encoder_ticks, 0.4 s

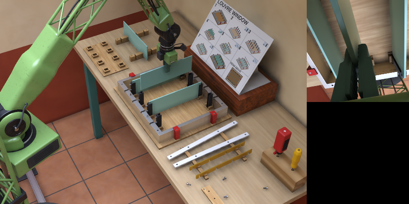R joints 11 43 109 0 27 7, 807 -141 158, 0 0 -100, -30 -95 0, 5. Torso joints 749. Base. Camera -417 -1197 1493, 53 50 -69, 68 -73 -1
2170,2542,3291,2051,2358,2124,5,749,0,0,2048

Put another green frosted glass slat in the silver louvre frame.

2172,2546,3293,2050,2353,2128,0,749,0,0,2048
